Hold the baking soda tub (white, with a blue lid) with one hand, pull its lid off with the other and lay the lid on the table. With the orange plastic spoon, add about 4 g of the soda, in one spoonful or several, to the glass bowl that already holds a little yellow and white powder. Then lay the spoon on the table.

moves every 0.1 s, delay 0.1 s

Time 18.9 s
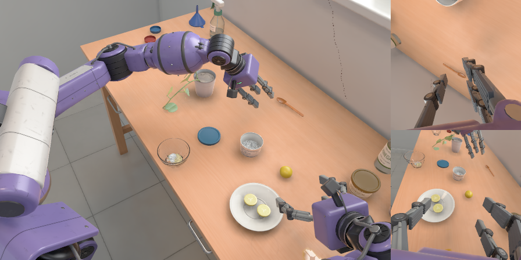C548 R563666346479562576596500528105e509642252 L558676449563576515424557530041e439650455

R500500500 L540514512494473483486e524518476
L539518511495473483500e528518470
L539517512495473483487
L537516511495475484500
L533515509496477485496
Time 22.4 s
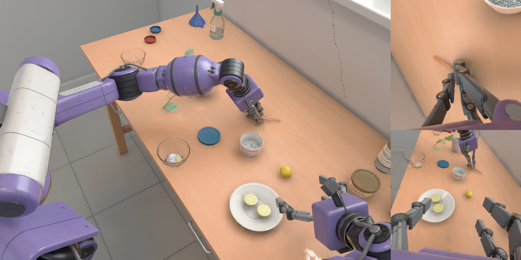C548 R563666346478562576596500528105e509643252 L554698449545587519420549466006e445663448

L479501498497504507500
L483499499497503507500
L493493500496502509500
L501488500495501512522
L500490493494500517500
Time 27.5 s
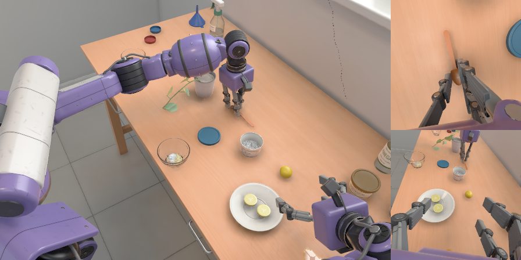C548 R563666346478562576596500528105e509642252 L536698459509600497415506448019e450653445

L492503506500512501521
L496502503500506500500
L499501501500502500500
hold
L500500499
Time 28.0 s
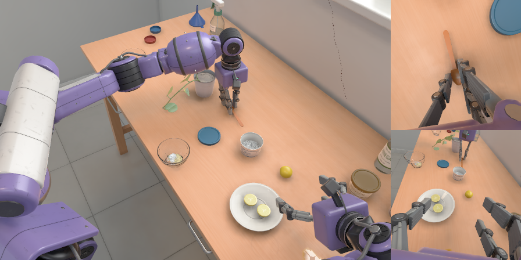C548 R563666346478562576596500528105e509642252 L532698461507600495406505465023e447654447

hold
hold
hold
L503497494501499501500
L505494487501499501497
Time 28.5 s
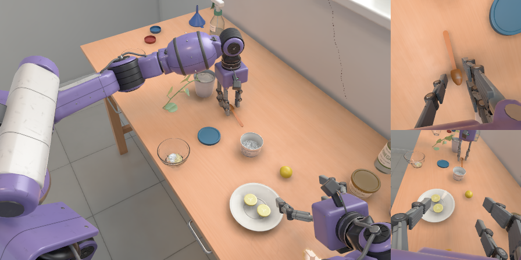C548 R563666346478562576596500528105e509642252 L532698461507600495406505465040e447654447

L508494480501499502500
L508496478502499503493
L509499476502499503500
L509501477502499503493e512495487
L508504480502499503500
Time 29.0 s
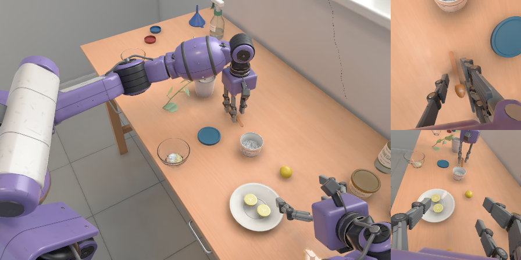C548 R563666346478562576596500528105e509642252 L537696449502600498407502463031e453652441

L506506484502499502495
L504508490
L501509497
L500506500
hold
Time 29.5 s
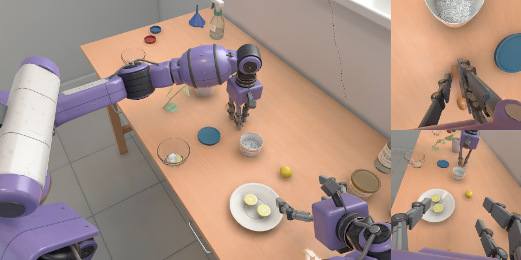C548 R563665346479562576596500528105e509643252 L539699444500600500407500462022e456653437

L500503500500500500485
hold
L501502501
hold
hold
L500501501500500500496
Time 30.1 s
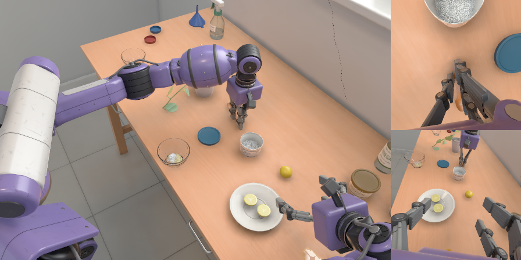C548 R563666346478562576596500528105e509643252 L539700444500600500407500462009e456653437

hold
hold
L501492500
L501480500
L501466497497500499500
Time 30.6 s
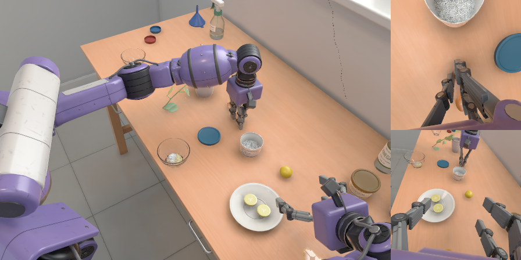C548 R563666346478562576596500528105e509643252 L539697444500600500407500462008e457651437

L500457494493501498500
L502451488486502497500
L504450481480502496500
L506457473474502494500
L508467469471503493500
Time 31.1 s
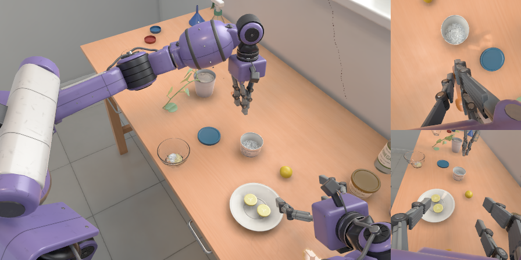C548 R563666346478562576596500528105e509643252 L540675438504598480407497464009e459640434

L508481466469503493500
L509490463469502492500
L509498464469502492500
L508500465469502492500
L507502467470502492500
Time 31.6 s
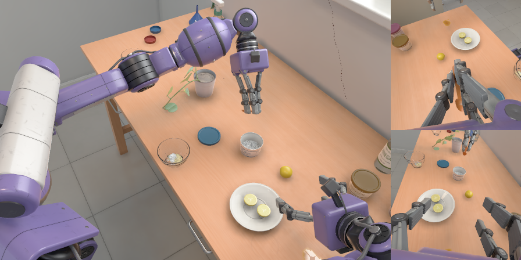C548 R563666346478562576596500528105e509643252 L545665420514571431404492472009e460643432

L506503471473502492500e497535500
L505504479479501494500
L503503486486500496500
L502502493493500498500
hold
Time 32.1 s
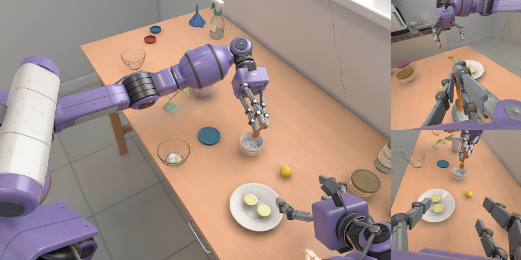C548 R563666346478562576596500528105e509642252 L548666406519533407403493478008e459659432

hold
hold
L500501500500500500500
L500502500
L500508499
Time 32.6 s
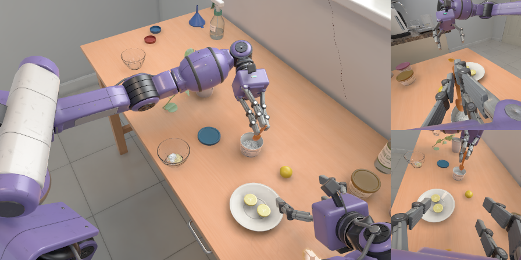C548 R563666346478562576596500528105e509642252 L548666406519531407403494478008e459659431

L500515499
L501519499
L501519500
L500519499
L500519499501500500500
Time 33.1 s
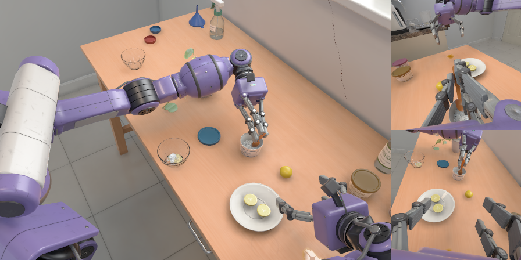C548 R563666346478562576596500528105e509642252 L548675405519531407403494478008e459663431

L501513498505500501500
L502506497509500502500
L501502497510500502500
L500502498510500502500
L500503500510500502500
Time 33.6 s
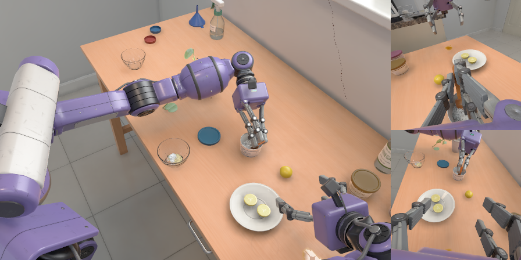C548 R563666346478562576596500528105e509642252 L548680404517544412403494478008e459664431

L500503502510500502500
L499503503510500502500
L499504504510500502500
L499505503510500502500
L500504501510500502500
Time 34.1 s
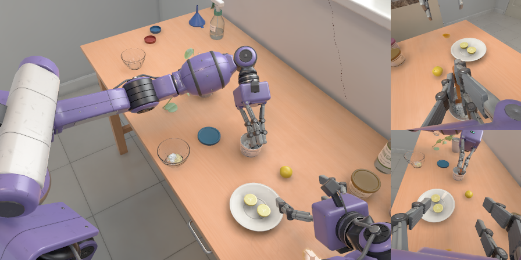C548 R563666346478562576596500528105e509642252 L548682405516559421403494477008e459662431

L500501498512500502500
L501499496513500502500
L501499493515500503500
L501499491517500504500
L501500490518500504500
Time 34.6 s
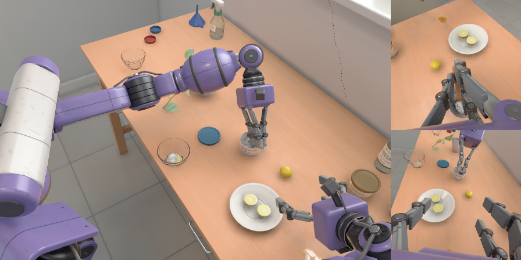C548 R563666346478562576596500528105e509642252 L549682403512580441403496475008e461657429

L501501491518500504500
L501502492518500503500
L501501491518500503500
L501500490518500504500e509483484
L501497489518500504500
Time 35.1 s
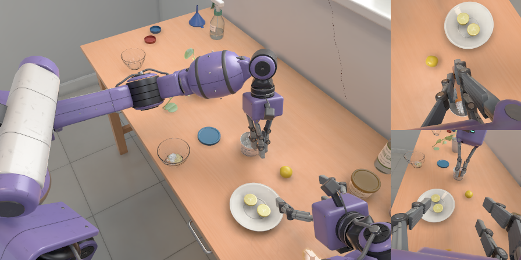C548 R563666346478562576596500528105e509642252 L549683398507594468403498474008e464652424

L501496490516500503500
L501496492513500502500
L500498496507500502500
hold
hold
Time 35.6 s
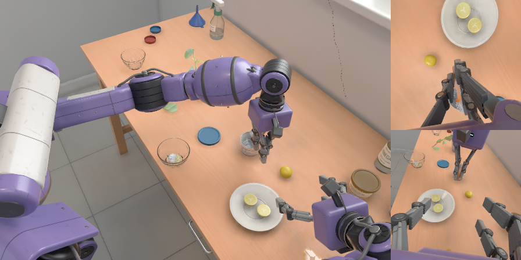C548 R563666346478562576596500528105e509642252 L549681394502599490404499474008e469644415

hold
hold
hold
Le498496503
L500501500e498491505
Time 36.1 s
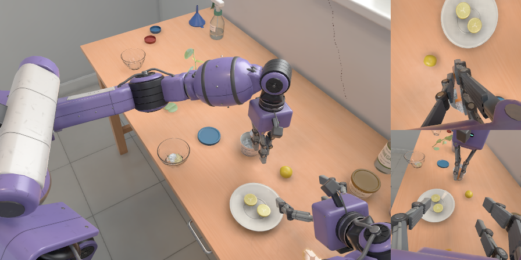C548 R563666346478562576596500528105e509642252 L549682394502599490404499474008e469644415

Le497488506
Le497488505
Le498490503
L500499500
hold
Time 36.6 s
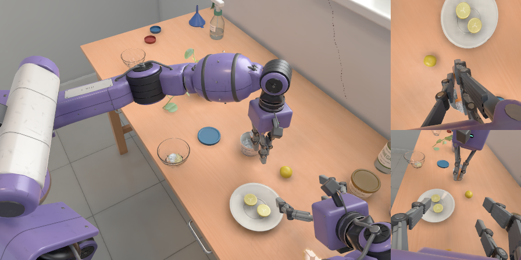C548 R563666346478562576596500528105e509642252 L549682394502599490404499474008e468638417

hold
hold
L499499500
L491497498499501499500
L481494496498501499500
L468491495497502500500e482505535
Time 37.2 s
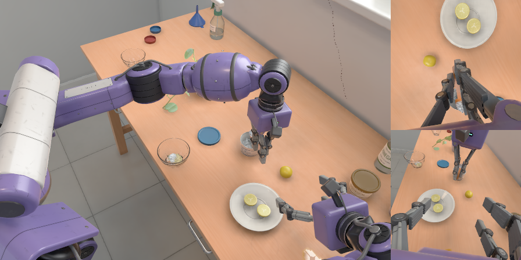C548 R563666346478562576596500528105e509642252 L548681394502599489403500474008e467639420

L459488493496503500500
L455487491495503500500
L454487491494503501500e476501533
L453490491494503502500e474495532
L452493491495503501500e473499530
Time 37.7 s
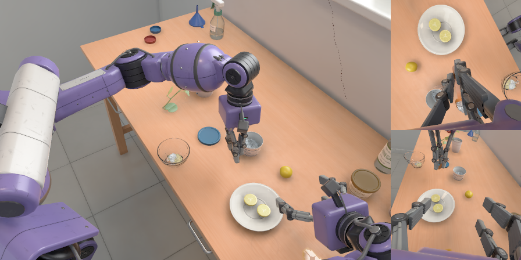C548 R563666346478562576596500528105e509642252 L525674389504598481402500479008e452641443

L452497491495503501500
L452498491495504501500
L452502491495504501500
L453504491495503501500
L455504492495502501500
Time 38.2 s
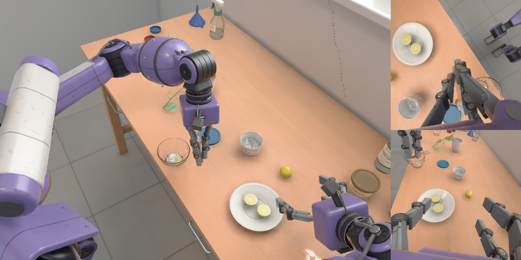C548 R563666346478562576596500528105e509642252 L501673385504596474401500484008e441644454

L461503494493501500500
L477501500490497499500
L492498505486493498500
L500497507484491498500
L503497508484491497500
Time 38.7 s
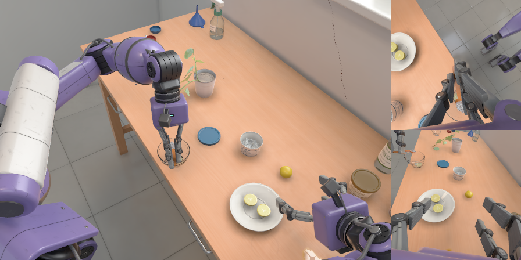C548 R563666346478562576596500528105e509642252 L485674384508591459402499480008e426650464

L504496507485491496500
L504496507485491496500e467511512
L504496508485491496500
L503496509485490496500
L502497509485490495500
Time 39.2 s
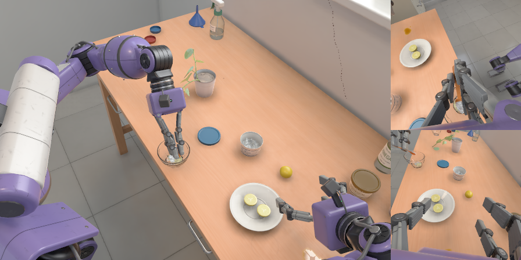C548 R563666346478562576596500528105e509642252 L487672388522575437407498464008e409657470

L501497509486490494500
L498498509487490493500
L497499509488490492500
L496500509488489492500
L496500510488489492500
